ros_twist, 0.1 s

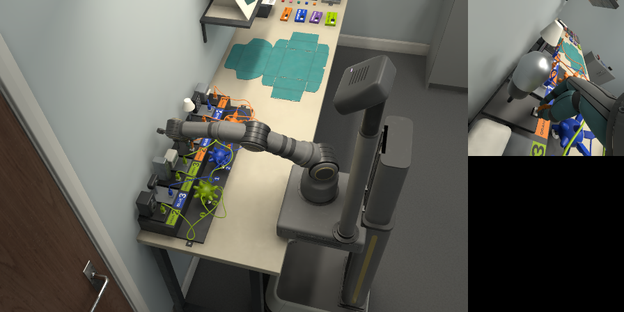R 582 -76 120, 11 4 -99, -24 -97 -7, 1, tips 7 30 105, 13 49 106, 6 38 53. Base. Camera -10 1020 1491, 23 -60 -77, -96 -28 -7

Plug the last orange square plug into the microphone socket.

twist: {linear: {x: 0.000, y: 0.000, z: 0.000}, angular: {x: 0.03, y: 0.09, z: 0.00}}
gripper: {position: 0.000}
thumb: {thumb_x: 0.000, thumb_y: 0.000, thumb_z: 0.000}
index: {index_x: 0.000, index_y: 0.000, index_z: 0.000}
middle: {middle_x: 0.000, middle_y: 0.000, middle_z: 0.000}
cmd_vel: {linear: {x: 0.000, y: 0.000}, angular: {z: 0.00}}
